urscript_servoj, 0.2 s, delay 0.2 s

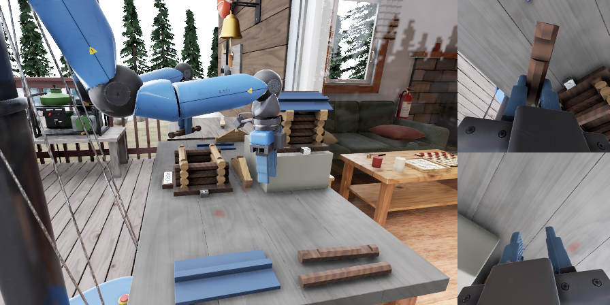R joints -10 16 82 -3 -94 54, 544 -141 104, 8 -3 -100, -69 -72 -3, 36. L joints 19 -9 115 -1 -106 23, 357 311 123, 0 1 -100, 67 -74 -1, 22. Torso joints 794. Base. Camera 314 -715 362, 20 93 -31, 98 -21 2
servoj([-0.1825, 0.2770, 1.4332, -0.0456, -1.6409, 0.9415]) # right
rq_move(157) # right
servoj([0.3237, -0.1655, 2.0146, -0.0133, -1.8461, 0.4060]) # left
rq_move(195) # left
set_torso([0.794])
set_base([0.000, 0.000, 0.0000])

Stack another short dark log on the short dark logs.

servoj([0.0257, 0.3379, 1.2697, -0.0327, -1.4784, 0.3704]) # right
servoj([0.0582, -0.1493, 2.0371, -0.0023, -1.8859, 0.2895]) # left
rq_move(255) # left
set_base([0.000, 0.000, 0.0001])
